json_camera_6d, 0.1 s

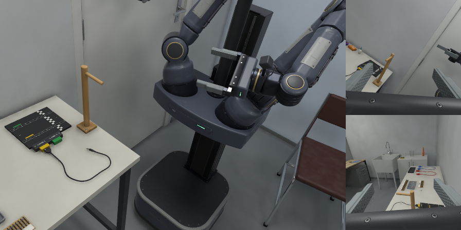R -154 -429 1008, -36 60 -71, -92 -33 19, 110. L 99 -132 782, -92 -30 25, 39 -81 43, 110. Camera 790, 16 -76 -63
{"right": {"position": [-0.154, -0.429, 1.008], "rotation": [0.122, -0.728, -0.675, -0.923, -0.333, 0.192], "gripper": 0.110}, "left": {"position": [0.099, -0.132, 0.782], "rotation": [-0.070, -0.496, -0.865, 0.387, -0.813, 0.435], "gripper": 0.110}}

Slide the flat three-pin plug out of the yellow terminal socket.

{"right": {"position": [-0.154, -0.429, 1.007], "rotation": [0.122, -0.728, -0.675, -0.923, -0.333, 0.192], "gripper": 0.110}, "left": {"position": [0.099, -0.132, 0.781], "rotation": [-0.070, -0.496, -0.865, 0.387, -0.813, 0.435], "gripper": 0.110}}
